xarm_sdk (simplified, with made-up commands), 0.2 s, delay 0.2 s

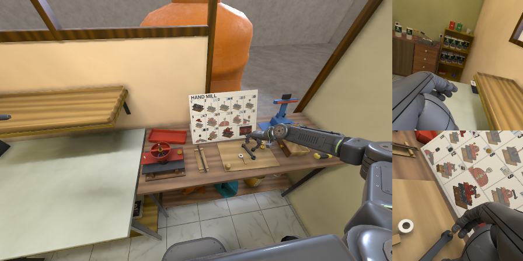R 540 -395 77, -1 1 -100, 88 48 0, 39, tips 12 14 104, 20 65 105, 5 65 105, -8 34 55, -18 33 50. L 398 419 482, 79 25 -56, 30 -95 0, 81, tips 13 10 103, 18 -89 104, 3 -89 105, -11 -90 102, -24 -88 86. Base. Head -9 46. Camera 132 -13 667, 69 -10 -72, -15 -99 0
right.set_servo_cartesian([540.0, -395.4, 76.6, -179.8, -0.5, 118.9])
right.set_gripper_position(409)
right.move_thumb(12.5, 13.7, 104.4)
right.move_index(19.8, 65.2, 105.4)
right.move_middle(5.2, 64.9, 105.0)
right.move_ring(-8.3, 34.0, 55.3)
right.move_little(-17.8, 32.6, 50.1)
left.set_servo_cartesian([398.1, 419.4, 481.9, 180.0, -56.0, 17.5])
left.set_gripper_position(850)
left.move_thumb(12.6, 10.3, 103.3)
left.move_index(17.8, -89.0, 104.3)
left.move_middle(3.3, -89.5, 105.3)
left.move_ring(-10.6, -90.1, 102.1)
left.move_little(-23.6, -87.9, 85.7)
base.move(0.0, 0.0, 0.0)
head.move(-8.6, 45.8)

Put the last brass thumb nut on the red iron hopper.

right.set_servo_cartesian([540.8, -500.6, 59.2, -180.2, -0.3, 124.3])
right.set_gripper_position(408)
right.move_thumb(12.6, 13.5, 104.5)
right.move_index(19.8, 65.3, 105.4)
right.move_middle(5.2, 65.0, 105.0)
right.move_ring(-8.3, 34.0, 54.8)
right.move_little(-17.7, 32.8, 49.9)
left.set_servo_cartesian([398.2, 419.3, 481.9, 179.9, -56.0, 17.6])
